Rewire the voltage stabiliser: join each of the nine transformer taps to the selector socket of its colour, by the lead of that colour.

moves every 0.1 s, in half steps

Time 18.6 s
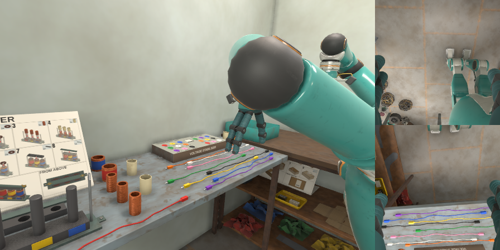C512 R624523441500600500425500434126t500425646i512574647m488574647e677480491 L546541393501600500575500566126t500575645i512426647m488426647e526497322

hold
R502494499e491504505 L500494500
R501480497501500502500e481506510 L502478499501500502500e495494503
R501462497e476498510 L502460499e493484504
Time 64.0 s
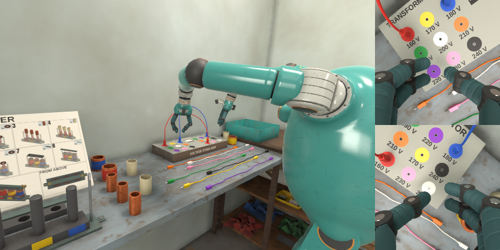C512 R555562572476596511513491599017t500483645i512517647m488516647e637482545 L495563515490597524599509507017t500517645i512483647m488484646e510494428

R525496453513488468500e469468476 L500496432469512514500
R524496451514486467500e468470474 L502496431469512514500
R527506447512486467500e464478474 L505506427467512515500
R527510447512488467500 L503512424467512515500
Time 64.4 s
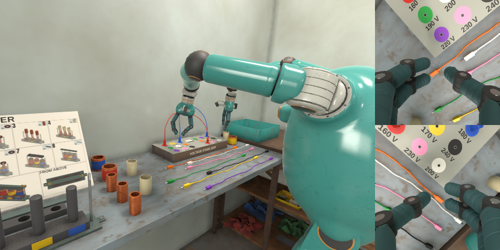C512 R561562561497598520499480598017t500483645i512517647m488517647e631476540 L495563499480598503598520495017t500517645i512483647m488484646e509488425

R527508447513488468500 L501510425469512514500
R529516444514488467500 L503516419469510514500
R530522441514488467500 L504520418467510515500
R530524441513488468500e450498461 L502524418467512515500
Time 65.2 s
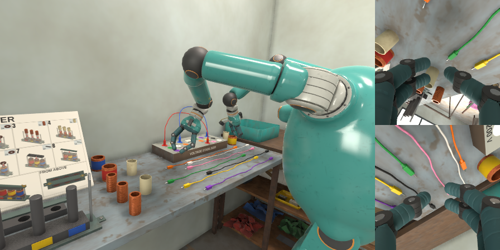C512 R575572537536583542469468590017t500483645i512517647m488517647e611476524 L496573463457583466588531465017t500517645i512483647m488484646e507487420

R526558450512488471500 L501556434471510513500
R519558463508490477500 L503558451476508510500
R511550478504496486500 L504550469487504505500
R504536491 L501536486496502502500
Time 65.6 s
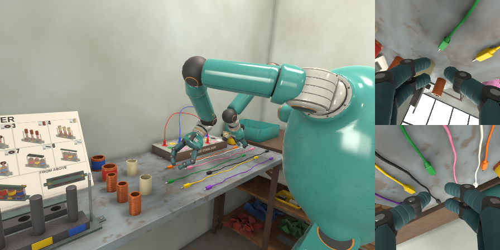C512 R580584529546573550458469585017t500483645i512517647m488517647e602487517 L496585452448573455584531455017t500517645i512483647m488484646e508494423

R503520496500500500500 L500520496
hold
hold
hold
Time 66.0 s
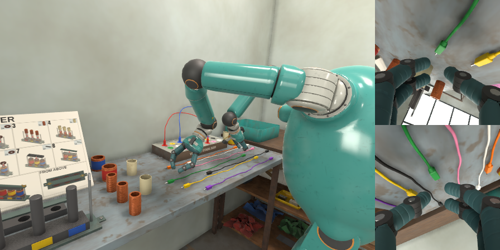C512 R580586529546573550458469585017t500483645i512517647m488517647e601489517 L496587451448573456583532455017t500517645i512483647m488484646e508495423

R503508505 L494508497
R508516511e498506501 L489518492500502500500
R513528516500502500500e498516505 L485532488500504500500
R513536516500504500500e504532516 L482538487500504500500
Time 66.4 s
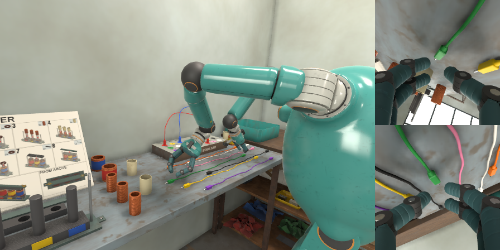C512 R582590531547573549459469586017t500483645i512517647m488517647e601491518 L493592449447573456583532453017t500517645i512483647m488484646e507497423

R509538513500504500500e509542522 L485540488500504500500
R505532509e507536514 L490534494
R502522504 L496526497
R502516499t500504500i500495500m500496500 L498516501t500496500i500505499m500503500
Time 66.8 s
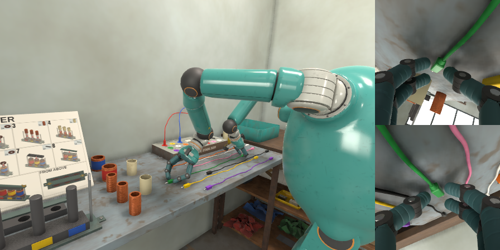C512 R583596533548573549460469586017t500483645i512517647m488516647e602498521 L492598448447573457582532452016t500516645i512483647m488484646e507502423

R500510500t500505500i500494500m500495500 L500514500i500506500m500504501
R498508501 L498514501t500498501m500504500
Rt500504501i500494500m500495500 Lt500499502i500505500m500505500
Rt500498501i500499500m500495500 Lt500504502i500500499m500506500
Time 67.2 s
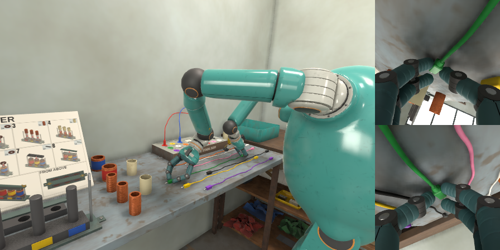C512 R583597533548573549460469586006t500489645i512512648m488511647e602499520 L492598448447573457582532452006t500510644i512487647m488488647e507502423

R497502504i500499499m500495500 L496510502
Rm500495500 Li500500499m500505500
Rt500501500i500497499m500499500 L496508502t500502501m500501499
Rt500514494i500487495m500491495 Lt500489496i500512496m500510495
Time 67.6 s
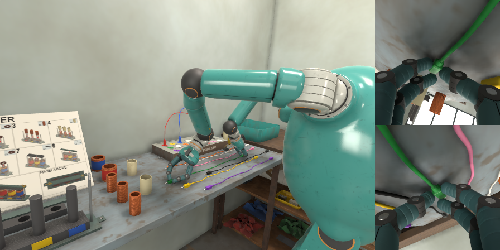C512 R583597533548573549460469586004t500488645i512512647m488507647e602499521 L492598448447573457582531452004t500510644i512486647m488492647e507502423

Rt500527485i500476489m500481489 Lt500476487i500523490m500520489
Rt500533477i500469483m500475484 Lt500469479i500530484m500526485
Rt500530479m500481488 Lm500521487
R498498501i500467482 L498504501t500473481i500530484m500517489
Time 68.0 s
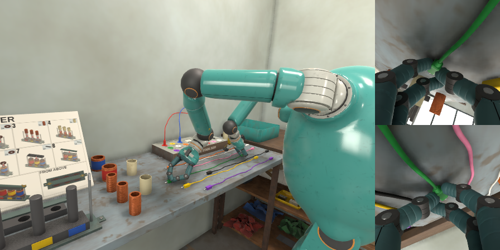C512 R583597533548573549460469586000t500494642i512513647m488497641e602499521 L491599448446573457582532452000t500505642i512487646m488503642e507502423

R497480504t500527482m500485491 L498486501t500474482
R497458506499502503500t500525484i500468482m500487492 L497464504501500497500i500531484
R491428514495506512500t500520489i500472485m500491495 L494432510511496494500t500476485i500530485m500514491
R488412520492508523500t500514493i500476488m500495497 L491414516521492489500t500481489i500526488m500510494
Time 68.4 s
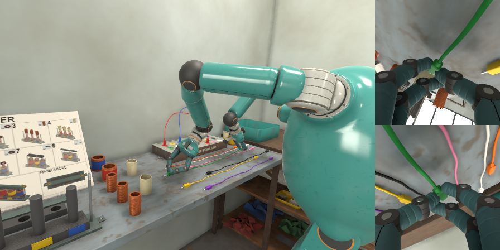C512 R581586535544577546464468588000t500494643i512513647m488497641e605492524 L490588450449577461583532455000t500505642i512487647m488503642e506496419

R483414527488510529500t500511495i500479490m500497499e558414537 L486414521528488485500t500486493i500521490m500506497
R478428532486512533500t500510495i500481491m500498499e560430536 L484426525532488483500t500492497i500517493m500502499
R472438537486512533500 L482438530532486483500t500491496
R470446538486512533500t500511495 L482448534532486483500
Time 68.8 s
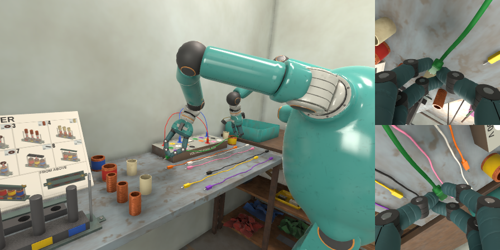C512 R576571542527590534479471593000t500493643i512513647m488499642e618476532 L487573456463590476591530471000t500507643i512487647m488501643e504485405

R471454540487512532500 L480456535532488483500
R468458542488512533500 L480460535532488483500
R465464541486512534500 L481464537530486484500
R465470541484512533500 L482470539529486482500
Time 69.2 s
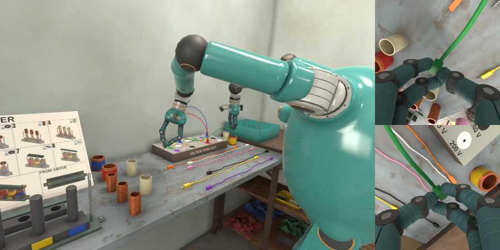C512 R568562550506597523495477597000t500492644i512512647m488499642e630472538 L484565465476597495596523487000t500507643i512487647m488501643e504483398

R463474545483514532500 L481476542530486480500
R461478546481514528500 L480478544529486478500e499504494
R457482543479514529500 L484482547526486477500
R454486540478514527500t500513494i500479491m500495498 L486484550526484477500
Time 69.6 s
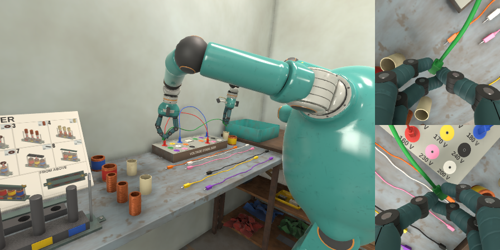C512 R559557559486599509509492599000t500492644i512512647m488499642e637476543 L480560475492599513600508501000t500507643i512487647m488501643e503484396

R450492538477516526500t500512495i500481492m500497499e498534510 L491492552524484476500
R443494533478516527500e489536506 L495494559524484476500
R438496528478516527500i500481491m500497498 L501498565524482476500
R437502522478518527500t500513493i500479490m500495497 L504500568524480476500t500488494i500519492m500506497
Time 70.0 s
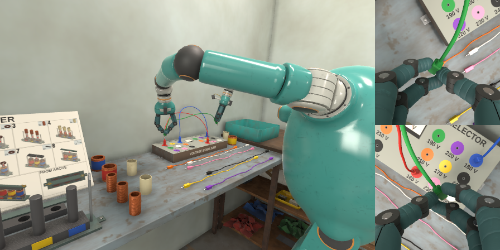C512 R545555565467594495520512597000t500492644i512513648m488499643e635485545 L480558488506595530598489514000t500507643i512487647m488501643e503489401

R433510515480518526500 L509506572525480478500t500489495i500517492m500504498
R430514512484520529500m500496498 L511512576526480481500
R429518506486520530500 L513518579530480484500
R434526503489518531500t500516491i500476488m500493496 L513524577529482487500t500487494i500519492m500506497
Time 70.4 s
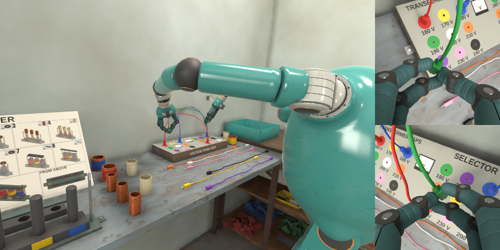C512 R530558567447585490529529591000t500493644i512513648m488498642e629496544 L482561506513586550593471525000t500507643i512487647m488501643e503496407

R442532501495516534500 L515528567532484492500
R454536502503512535500 L510534553534486500500t500484492i500522490m500508496
R466540504512508532500t500519489i500473486m500491495e514534509 L504540538532492510500t500481489i500525488m500511494
R476546506518504525500t500522487i500470484m500488493e509532504 L502546526526498515500t500478486i500527485m500513492
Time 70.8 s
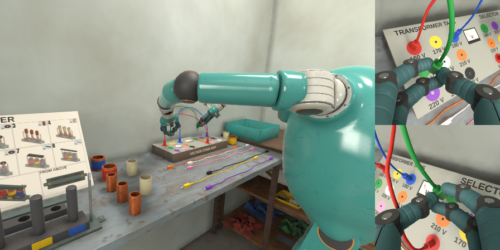C512 R520566568429570498529532590000t500493643i512512647m488497642e629505544 L484568517507572569591467525000t500506643i512487647m488502642e502505408

R487544505516500517500t500528481m500485491e505532502 L501544515516500514500t500479487i500527486
R494536501509500509500t500523486i500474487m500490494e502528499 L502536508509500509500t500484492i500523489m500508496
R498520501505500504500t500518490i500478490m500495497e501514497 L502520504505500504500t500490496i500519492m500504499
Rt500512494i500482492m500499499e499506498 L499510498m500503499
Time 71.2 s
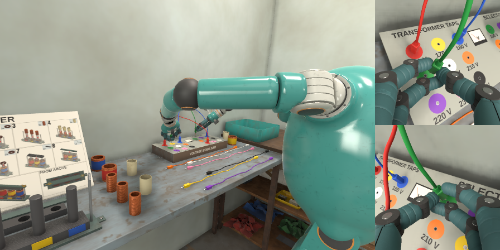C512 R519572569425566502527528592000t500494643i512513648m488497642e630510544 L484574518503568573593471523000t500507644i512487647m488502643e502510407

Rm500498499 Lm500504498
hold
hold
Lt500487494
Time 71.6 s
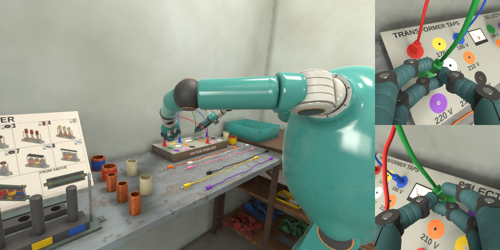C512 R519572569425566502527528592000t500493644i512513648m488498642e630511544 L484575518503568573593471523000t500508644i512487647m488502643e503511407

hold
hold
hold
hold
hold
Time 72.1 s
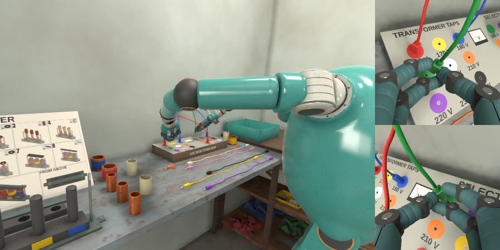C512 R519572569425566502527528592000t500493644i512513648m488498642e630511544 L484575518503568573593471523000t500507644i512487647m488502643e503511407

R500506500502498499500 L500506500498500501500
R500512500503496501500 L500512500496502502500
R501520497503496501500 L500518500
R502522499 L500522500
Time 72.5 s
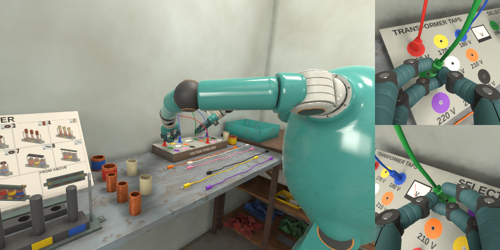C512 R519575569424565502525527593000t500493644i512513648m488498642e630513544 L484577518503569572593472523000t500507644i512487647m488502643e503511408

R500518500502498499500 L500520500498500501500
R500516500 L500516500
R500514500 L500512500
R500514500 L500516500
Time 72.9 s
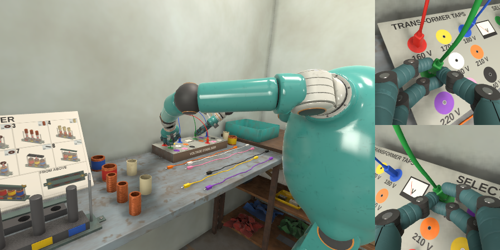C512 R519579569425566502525526593000t500493644i512513648m488498642e629516543 L484581518503570572594473523000t500507644i512487647m488502643e503514409

R499516498 L500516500
R500516500 L500516500
R500514500 Lt500486493i500520491m500506497
Rt500517491i500479491m500494497 L500512500t500483491i500523489m500509495
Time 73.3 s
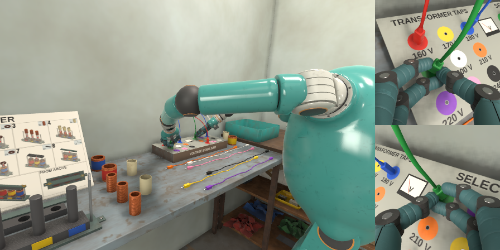C512 R519581569424566502525526593000t500493643i512513648m488498642e629518542 L484583518503569572594473523000t500507644i512487647m488502643e504515409

Rt500520488i500476488m500491495 Lt500479488i500526487m500512493
Rt500523486i500473487m500489494 Lt500476485i500528485m500514491
R500504500t500527482i500469484m500485491 Lt500472481i500532482m500517489
R500510500t500530479i500467481m500484489 L500512500t500471480i500533481m500517489
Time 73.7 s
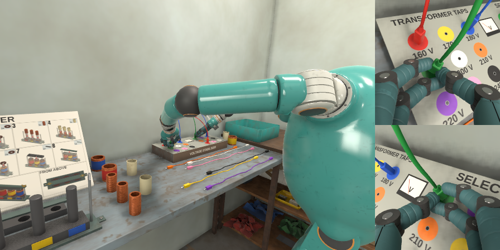C512 R519581569424565502525526593000t500494643i512513648m488496641e629518543 L484583518503569572594473523000t500506643i512487647m488504642e504516409

R500518500t500529479 L500520500
R500526500i500466481m500485490 L502526499t500472481
R500530500t500528481 L502530499t500473482i500534480
R499532498 L500532500
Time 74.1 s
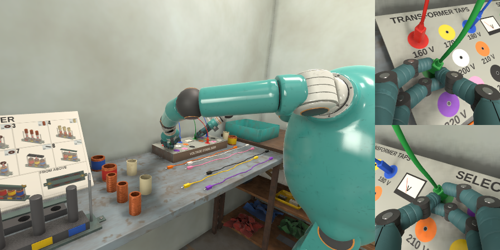C512 R518583569424565502525526593000t500495642i512513648m488496641e628521541 L484585518502568573594473523000t500506643i512487647m488505642e504518410

R500528500 L500530500
R503530501 L499530498t500471479i500531483
L499530498
R502530499
